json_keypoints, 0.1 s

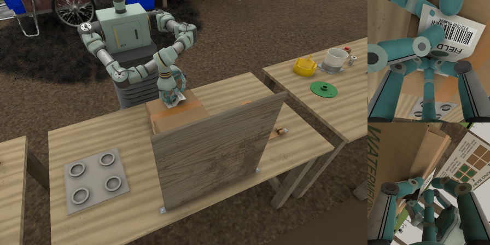R 579 127 166, 94 -9 -34, 34 -3 94, 15, tips 0 -18 147, 13 7 146, -12 8 146. L 602 56 145, 3 1 -100, 63 78 2, 0, tips 0 9 144, 6 -3 143, -6 -3 143. Base. Camera 1445 -214 921, -63 26 -73, 41 91 -2
{"right": {"points": [466.7, 138.3, 206.7, 572.9, 128.0, 149.0, 584.9, 126.9, 182.0], "thumb": [0.0, -17.9, 146.6], "index": [12.9, 6.6, 146.1], "middle": [-11.9, 8.1, 146.3]}, "left": {"points": [598.4, 55.4, 264.6, 608.5, 64.0, 145.0, 595.9, 48.4, 144.5], "thumb": [0.0, 8.6, 143.6], "index": [5.9, -2.5, 143.0], "middle": [-5.9, -2.7, 143.3]}, "base": [0.0, 0.0, 0.000]}

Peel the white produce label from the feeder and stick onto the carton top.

{"right": {"points": [463.7, 150.8, 207.2, 569.7, 140.5, 149.0, 582.1, 139.4, 183.1], "thumb": [0.0, -18.7, 146.5], "index": [13.1, 6.6, 146.1], "middle": [-11.9, 8.4, 146.4]}, "left": {"points": [597.6, 55.0, 262.9, 610.1, 67.2, 143.2, 591.1, 43.8, 142.6], "thumb": [0.0, 14.3, 147.3], "index": [10.9, -6.5, 146.3], "middle": [-11.1, -6.6, 146.6]}, "base": [0.0, -0.1, 0.000]}
